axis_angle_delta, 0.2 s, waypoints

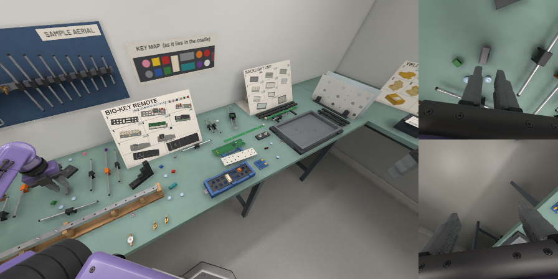R 461 -450 1164, 0 0 -100, 0 100 0, 94. L 278 696 917, 0 0 -100, 79 -62 0, 22. Base. Head 14 46. Camera 128 20 1515, 68 17 -72, 25 -97 0

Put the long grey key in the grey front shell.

right position: 0.0 0.0 0.0
left position: 0.1 1.4 -1.8; rotation: 0.23 0.06 -0.97 2.1
